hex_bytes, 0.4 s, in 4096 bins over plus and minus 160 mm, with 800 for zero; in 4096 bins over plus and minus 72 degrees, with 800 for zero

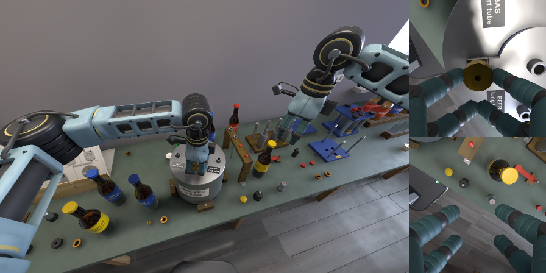R 253 299 312, 0 100 0, 65 0 76, 35, tips 18 -26 131, 19 26 131, -19 26 131, -19 -26 131. L -19 415 269, 0 100 0, 24 0 97, 23, tips 19 20 131, 19 -20 131, -19 -6 127, -19 7 127. Base. Head 0 45. Camera 1370, 0 71 70, 100 0 0

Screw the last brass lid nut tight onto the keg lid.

800800800800800800B098008008008008008008008008008008008008447538037FE804D42EBB800800800800800800800800800800800800800800800800800
